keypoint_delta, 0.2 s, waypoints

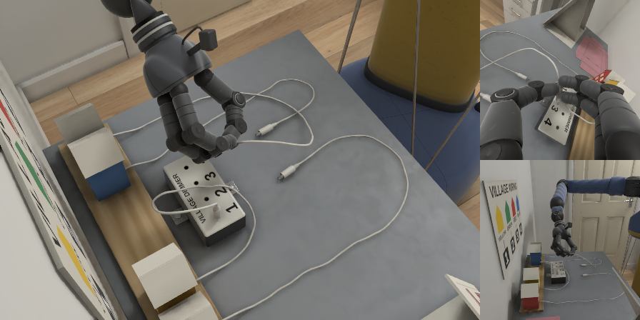R -25 700 440, 53 54 -66, -53 -39 -75, 0, tips 0 -13 158, 15 6 160, -15 12 159. Camera 813, -1 86 51, 100 1 0

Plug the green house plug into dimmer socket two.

R496513502495476476489477480t500510494i500490494m500492496
